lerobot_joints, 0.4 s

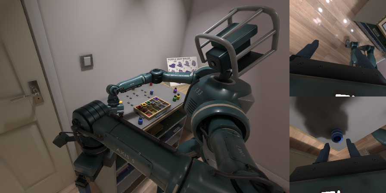R joints 86 -1 -96 50 -70 76 -73, 524 74 68, -18 29 -94, -86 -51 0, 50. L joints -8 108 17 103 109 -93 17, 375 450 246, 0 0 -100, 0 -100 0, 110. Torso joints 356. Base. Camera 221 643 650, 20 -84 -51, -96 -28 8
{"right_j1.pos": 85.6, "right_j2.pos": -0.9, "right_j3.pos": -96.5, "right_j4.pos": 50.1, "right_j5.pos": -70.3, "right_j6.pos": 76.2, "right_j7.pos": -73.3, "right_grip.pos": 46, "left_j1.pos": -8.4, "left_j2.pos": 108.3, "left_j3.pos": 16.6, "left_j4.pos": 102.8, "left_j5.pos": 109.4, "left_j6.pos": -93.3, "left_j7.pos": 17.4, "left_grip.pos": 100, "t1.pos": 355.8, "forward.pos": 0.0, "left.pos": 0.0, "turn_left.pos": 0.0}

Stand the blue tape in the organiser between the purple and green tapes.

{"right_j1.pos": 84.7, "right_j2.pos": -1.1, "right_j3.pos": -96.8, "right_j4.pos": 49.8, "right_j5.pos": -70.7, "right_j6.pos": 75.5, "right_j7.pos": -73.6, "right_grip.pos": 46, "left_j1.pos": -8.4, "left_j2.pos": 108.3, "left_j3.pos": 16.6, "left_j4.pos": 102.8, "left_j5.pos": 109.4, "left_j6.pos": -93.3, "left_j7.pos": 17.4, "left_grip.pos": 100, "t1.pos": 355.8, "forward.pos": 0.0, "left.pos": 0.0, "turn_left.pos": 0.0}
